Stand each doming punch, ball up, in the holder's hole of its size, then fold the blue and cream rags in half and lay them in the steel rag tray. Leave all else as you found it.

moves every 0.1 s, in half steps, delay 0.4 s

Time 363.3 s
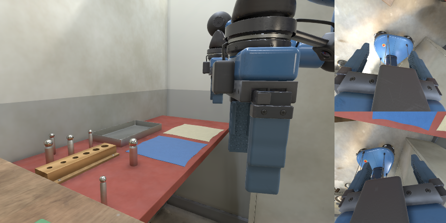C509 R539516406500600500516500599094e611481379 L523524306500600500516500599094e595481273

hold
B501500500
B504498500
B508497500
B512495500
B516494500
B519492500
B522490500
B526489500
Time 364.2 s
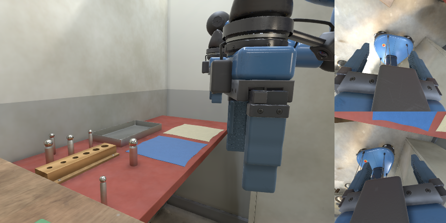C509 R538516407500600500516500599094e609481380 L522524306500600500516500599094e593481274

B529489500
B531488500
B532486500
B534486500
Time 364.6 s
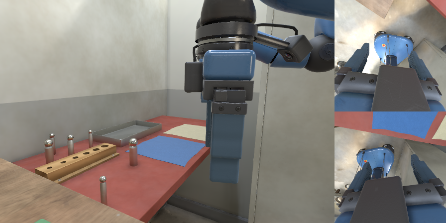C509 R530516412500600500516500599094e602481385 L514524311500600500516500599094e586481279

B536485500
B537485501
B538484501
B538485500
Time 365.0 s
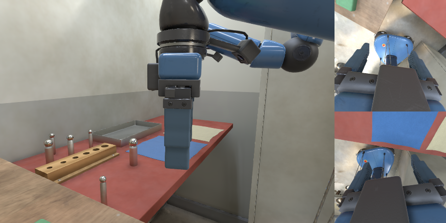C509 R518516419500600500516500599094e589481392 L502524319500600500516500599094e573481286

B538485500
B537485500
B536485500
B534486500
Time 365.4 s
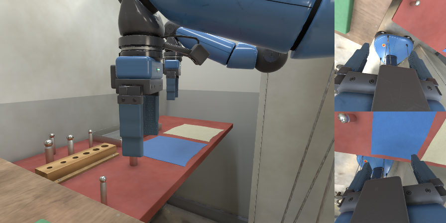C509 R502516428500600500516500599094e574481402 L487524328500600500516500599094e558481296

B533486500
B531487500
B528488500
B525490500
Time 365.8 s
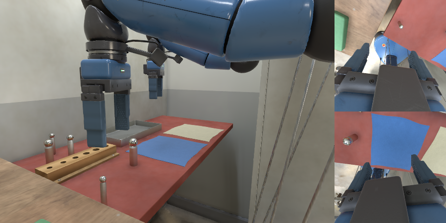C509 R487516438500600500516500599094e559481411 L471524337500600500516500599094e543481305

B522491500
B520492500
B516494500
B512495500
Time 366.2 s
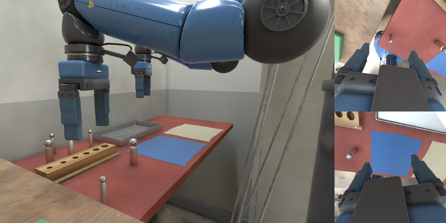C509 R474516446500600500516500599094e546481419 L459524345500600500516500599094e531481313

B508497500
hold
hold
hold
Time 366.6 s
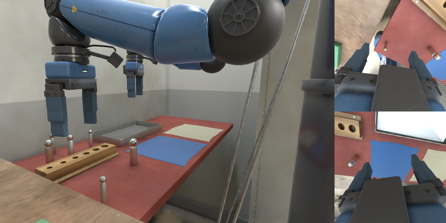C509 R466516451500600500516500599094e538481424 L451524350500600500516500599094e522481318

hold
hold
hold
hold
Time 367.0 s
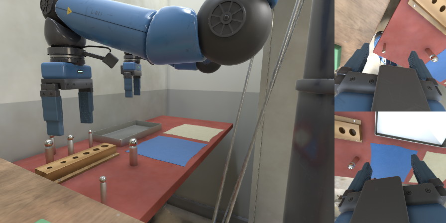C509 R464516452500600500516500599094e536481425 L449525351500600500516500599094e520481319

hold
hold
hold
R502504500 L502504500
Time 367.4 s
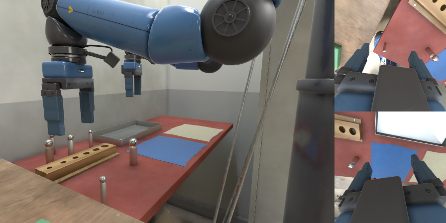C509 R465516451500600500516500599094e536481424 L449524351500600500516500599094e521481319

R500516500e500516500 L500516500e500516500
R500532500e500534500 L500532500e500534500
R500546500e500544500 L500546500e500544500
R498552500e502544500 L500552500e502544500
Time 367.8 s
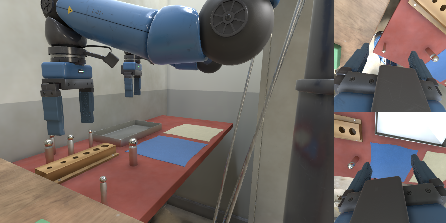C509 R465516451500600500516500599094e536481425 L449524351500600500516500599094e520481319

R500546500e502542500 L500548500e500542500
R502540500e500540500 L500540500e500540500
R502538500e500540500 L500536500e500540500
R500530500e498540500 L500530500e498540500
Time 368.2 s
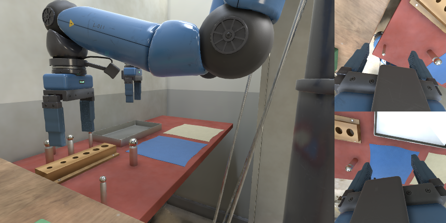C509 R465523451500600500516500599094e536487424 L449531351500600500516500599094e521487319

R500514500e496528501 L500516500e498528500
hold
R500500500
hold
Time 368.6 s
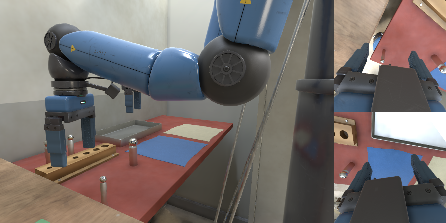C509 R465533451500600500516500599094e537496424 L449541351500600500516500599094e521496319

hold
R500500500500500502460
R498500499500498502460 L501500498
R489502497500494500460 L512498489500506500500
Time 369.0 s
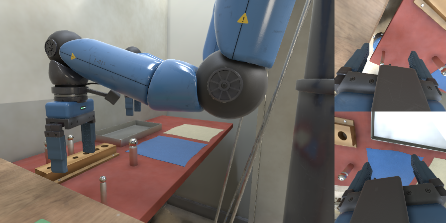C509 R464535452500600500516500599094e536499425 L449543351500600500516500599094e520500319

R475504492500488498500 L526496479500514500500
R459508483500476498500 L544496462500522500500
R443510477500468500460 L559494446500530500500
R436510474500464500466 L568494440500534500500
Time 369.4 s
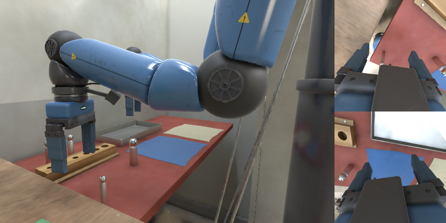C509 R464535451499600500515500599094e537499424 L449543351500600500516500599094e521500319

R437510476500462500500 L570494440500536500500
R435512477500462502500 L570494440500536500500
R435512477500464502500 L568492440498536500500
R435512477500464500500 L570492440498536499500
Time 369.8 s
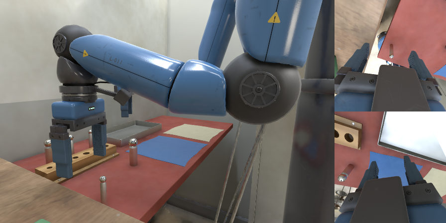C509 R456537448500600500499500600054e530498425 L458542343500600500532500595094e531501314

R436512474498464500500 L570494440500536498500
R436512474499464502500 L568494440500534500500
R439510478500466502500 L562494444498532500500
R453506483500472500500 L549494457498526500500
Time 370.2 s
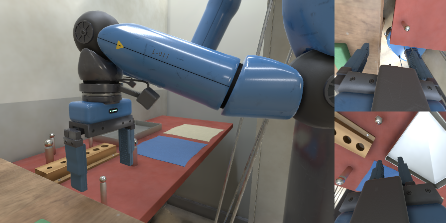C509 R441539443500600500471500596035e518494426 L473540330499600500556500583094e549500308

R469504489500482500500 L532496472500518498500
R485502496500492502500 L516500488500510498500
L505500497
R500500500
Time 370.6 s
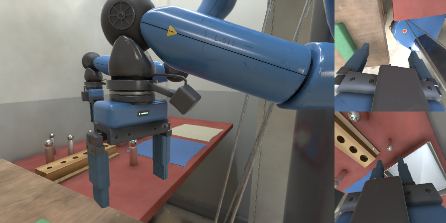C509 R427542438500600500446500584035e506488426 L488539317499600500576500565094e566496309

R500500500500500500500
hold
R500502500
R500514500
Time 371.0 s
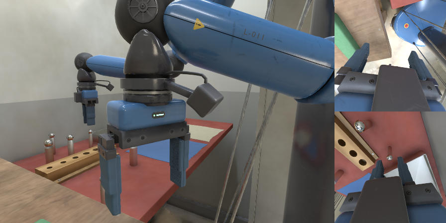C509 R423543436500600500439500579035e502486425 L492538313500600500581500558094e571494312

R502530500
R501548498
R501560498
R501550498
R502534500500500500474
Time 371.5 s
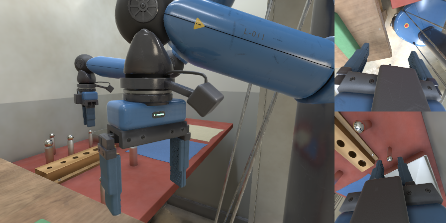C509 R423545436500600500439500579035e502485425 L492538313500600500581500558094e571494311

R500518500
R500508500
hold
hold
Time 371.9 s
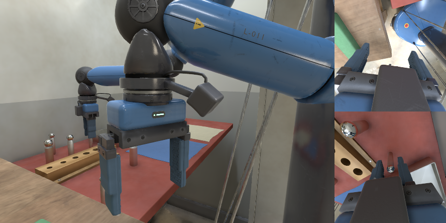C509 R423556436500600500439500579035e501485425 L492538313500600500581500558094e571494311

hold
hold
hold
R501482498500498500500
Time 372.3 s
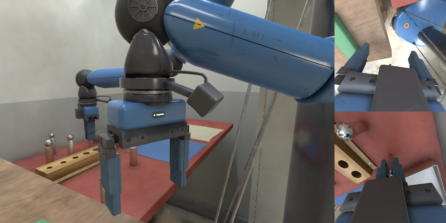C509 R423558436500600500439500579016e501485425 L492538313500600500581500558094e571494311

R500464490500494500500
R499442471500490500500
R500426451500486500500
R500426432500482500500
R501436419500480500500
R499458410500480500500
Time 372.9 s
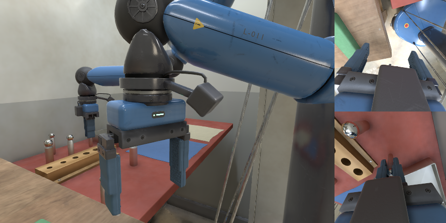C509 R423554435500600500437500578015e502485425 L492538313500600500581500558094e571494311

R499480403500480498500
R500498399500482498500
R498510400498482500500
R497524404498482500500
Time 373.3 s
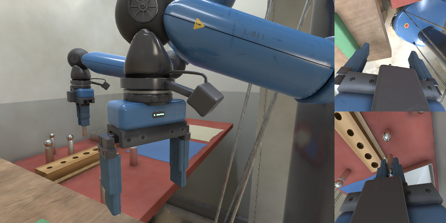C509 R423539421500600501428499569015e503486419 L492538313500600500581500558094e571494311

R499536414500484500500
R502536440500488500500
R500528465499492502500
R499514486
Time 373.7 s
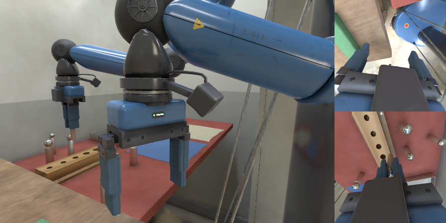C509 R423538399500600500418500558015e501485411 L492538313500600500581500558094e571494311

hold
R500498502
hold
R500500500
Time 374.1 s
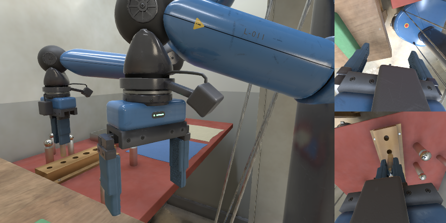C509 R422545385500600500413500550015e500483405 L492539313500600500581500558094e571494311

R502508501
R502514501
R502518501
R500518502
